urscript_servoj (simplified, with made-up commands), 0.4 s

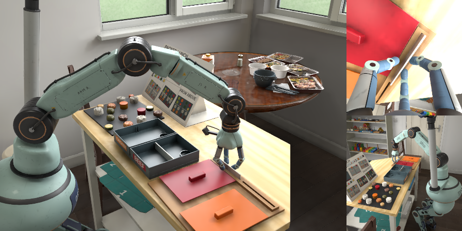R joints 7 42 72 2 56 -26, 589 -69 36, 1 0 -100, 94 33 1, 27, tips 0 -21 146, 19 11 146, -18 11 147. Torso joints 205. Base. Camera 196 -1033 752, 18 88 -45, 98 -20 0
servoj([0.1141, 0.7332, 1.2479, 0.0264, 0.9742, -0.4604])
rq_move(207)
set_thumb([0.000, -0.021, 0.146])
set_index([0.019, 0.011, 0.146])
set_middle([-0.018, 0.011, 0.147])
set_torso([0.205])
set_base([0.000, 0.000, 0.0000])

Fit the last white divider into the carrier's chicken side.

rq_move(239)
set_thumb([0.000, -0.006, 0.146])
set_index([0.014, 0.008, 0.146])
set_middle([-0.013, 0.008, 0.147])
